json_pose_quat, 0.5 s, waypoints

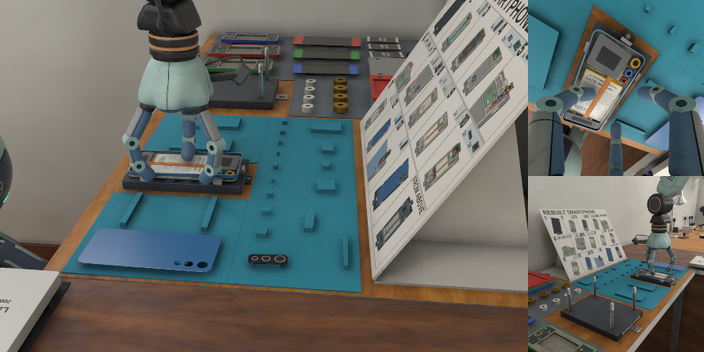R 364 -78 34, -1 -3 -100, 1 -100 3, 68, tips 0 -41 144, 37 22 146, -37 21 146. Base. Camera 559 -768 399, -11 87 -47, 99 12 0
{"arm": {"position": [0.364, -0.078, 0.034], "rotation": [0.014, 1.000, 0.007, -0.007], "gripper": 0.068, "thumb": [0.000, -0.041, 0.144], "index": [0.037, 0.022, 0.146], "middle": [-0.037, 0.021, 0.146]}, "base": [0.000, 0.000, 0.000]}

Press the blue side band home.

{"arm": {"position": [0.364, -0.071, 0.041], "rotation": [0.008, 1.000, 0.014, -0.002], "gripper": 0.073, "thumb": [0.000, -0.044, 0.146], "index": [0.038, 0.022, 0.147], "middle": [-0.039, 0.022, 0.147]}}
